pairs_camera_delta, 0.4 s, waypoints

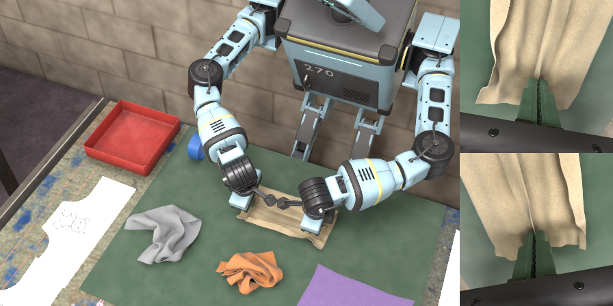R 57 136 1581, 16 42 89, -39 86 -34, 2. L 235 189 1524, 16 42 89, 38 -86 34, 2. Base. Camera 2158, -3 -66 -75

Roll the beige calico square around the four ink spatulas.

R: position x=+5 y=-7 z=+9 rotation rx=-7.6 ry=-2.4 rz=+2.5 grip=+3 | L: position x=+1 y=+1 z=+3 rotation rx=-7.7 ry=-2.4 rz=+2.4 grip=+2 | base forward=+0 left=+0 turn_left=+0.0
